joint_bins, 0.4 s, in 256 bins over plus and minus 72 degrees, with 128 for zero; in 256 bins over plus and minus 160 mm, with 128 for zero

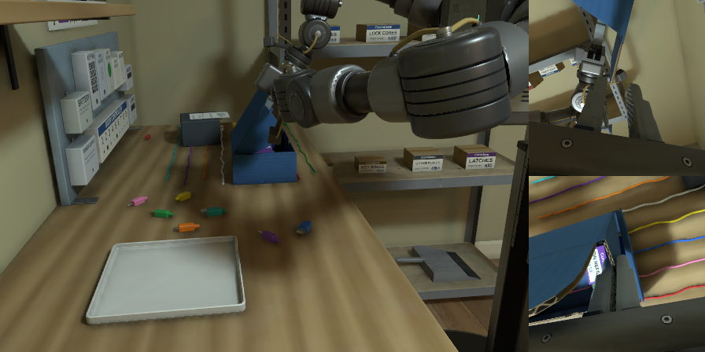R joints 113 25 -114 125 -65 -26 2, 549 -153 138, 57 10 -82, 10 -99 -6, 2. L joints 80 52 -96 116 2 15 44, 516 74 221, 18 -98 -7, 83 12 54, 22. Torso joints 706. Base. Camera 489 1053 371, 6 -94 -33, -100 -5 -2

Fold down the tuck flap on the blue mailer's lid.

128 128 128 128 128 128 128 7 128 128 128 128 128 128 128 52 128 128 128 128
